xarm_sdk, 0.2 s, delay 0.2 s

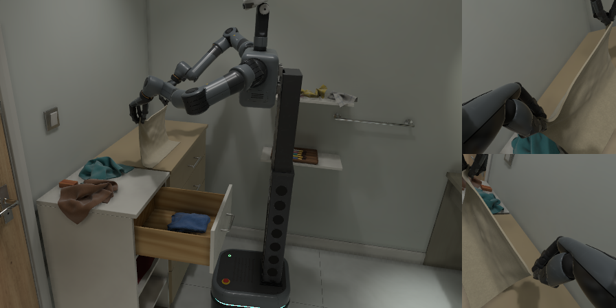R 575 -260 1184, -1 1 -100, 96 29 -1, 0, tips 17 46 123, 24 54 125, 6 49 125, -13 47 121. L 608 102 1186, 0 0 -100, -89 45 0, 0, tips 16 -36 125, 24 -51 125, 6 -50 125, -13 -47 121. Base. Camera 37 1776 1735, 6 -92 -38, -99 -9 5
right.set_servo_cartesian([575.3, -259.5, 1183.6, -179.6, -0.5, 107.1])
right.set_gripper_position(0)
right.move_thumb(16.5, 46.1, 122.6)
right.move_index(24.1, 54.2, 125.3)
right.move_middle(5.6, 48.5, 124.7)
right.move_ring(-12.6, 47.4, 120.5)
left.set_servo_cartesian([608.0, 102.3, 1185.8, -179.9, -0.1, -116.8])
left.set_gripper_position(0)
left.move_thumb(16.0, -36.4, 124.5)
left.move_index(23.8, -51.1, 125.1)
left.move_middle(5.6, -49.5, 125.3)
left.move_ring(-12.6, -47.4, 121.4)
base.move(0.0, 0.0, 0.0)

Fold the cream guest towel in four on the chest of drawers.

right.set_servo_cartesian([611.0, -263.8, 1158.7, -180.9, -0.6, 106.8])
right.move_thumb(19.3, 62.6, 115.0)
right.move_index(23.3, 41.1, 119.9)
right.move_middle(5.6, 41.7, 121.0)
right.move_ring(-12.1, 47.3, 120.4)
left.set_servo_cartesian([643.6, 99.4, 1160.0, -178.8, -0.1, -116.8])
left.set_gripper_position(1)
left.move_thumb(19.6, -60.8, 114.9)
left.move_index(23.0, -37.0, 118.7)
left.move_middle(5.6, -41.7, 121.1)
left.move_ring(-12.6, -47.7, 121.3)
